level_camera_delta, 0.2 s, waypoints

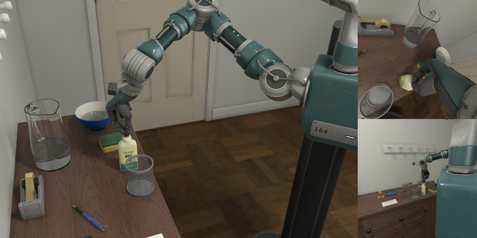R -157 590 917, 22 97 -12, -84 25 48, 1, tips 17 36 124, 22 48 123, 7 56 126, -10 41 57, -22 41 51. Camera 742, 1 52 86, 100 -1 0

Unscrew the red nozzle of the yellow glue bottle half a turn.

R501504498499446500499t501521491i499496498m499488494r499501499l500500499
